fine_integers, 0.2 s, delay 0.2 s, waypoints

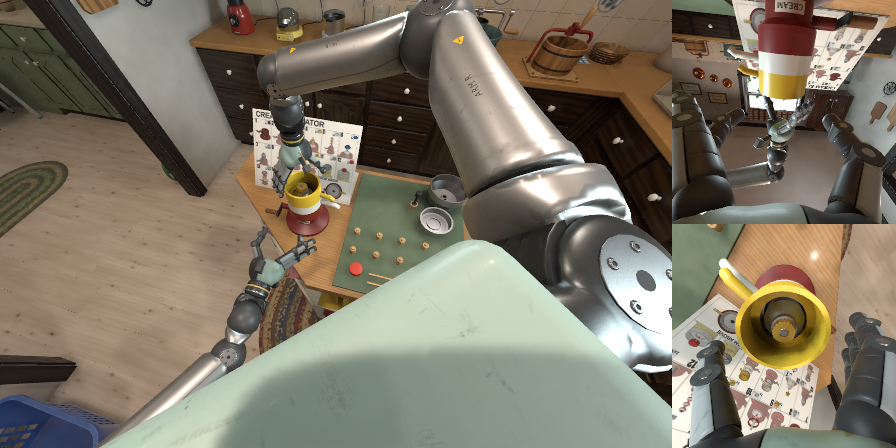R 607 -176 218, 0 0 -100, -5 100 0, 126, tips 0 -80 142, 23 78 144, 0 78 144, -23 79 144. L 475 -50 169, 73 -68 0, 68 73 -1, 93, tips 0 56 145, 23 -99 132, 0 -54 146, -23 -99 133. Base. Head -29 57. Camera 116 -33 740, 47 -26 -84, -48 -88 0
60737,-17588,21753,715,-31393,41,12610,0,-8039,14246,2303,7821,14397,0,7811,14413,-2303,7867,14424,47458,-4974,16909,5817,14913,-5964,9257,0,5621,14491,2303,-9882,13250,0,-5405,14629,-2303,-9880,13252,0,0,0,-4998,10007

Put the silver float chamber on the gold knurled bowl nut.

60358,-18141,22366,712,-31377,43,12610,0,-8070,14255,2303,7858,14381,0,7844,14398,-2303,7832,14371,47502,-4982,16891,5893,14861,-6034,9216,0,5600,14492,2303,-10211,12879,0,-5456,14602,-2303,-10210,12880,2,12,10,-4917,10008
